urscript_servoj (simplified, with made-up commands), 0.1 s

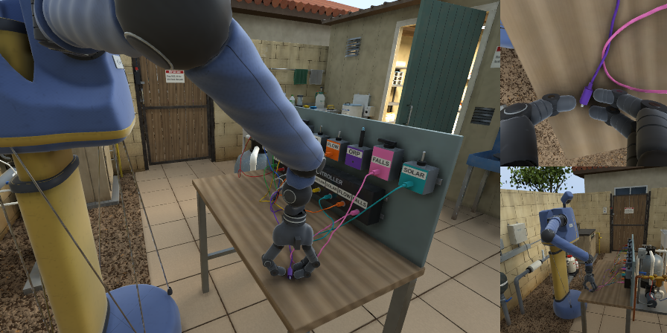R joints 83 69 -120 102 -54 -10 134, 590 -558 13, 0 0 -100, 97 -23 0, 23, tips 0 -23 158, 15 24 160, -15 19 159. Torso joints 867. Base. Camera 278 -1074 550, 31 89 -33, 94 -33 2
servoj([1.4429, 1.2023, -2.0878, 1.7795, -0.9511, -0.1742, 2.3359])
rq_move(217)
set_thumb([0.000, -0.023, 0.158])
set_index([0.015, 0.024, 0.160])
set_middle([-0.015, 0.019, 0.159])
set_torso([0.867])
set_base([0.000, 0.000, 0.0000])

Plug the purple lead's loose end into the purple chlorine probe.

servoj([1.4458, 1.1925, -2.0784, 1.7935, -0.9674, -0.1799, 2.3593])
rq_move(204)
set_thumb([0.000, -0.027, 0.158])
set_index([0.015, 0.026, 0.160])
set_middle([-0.015, 0.025, 0.160])
set_base([0.000, 0.000, -0.0001])
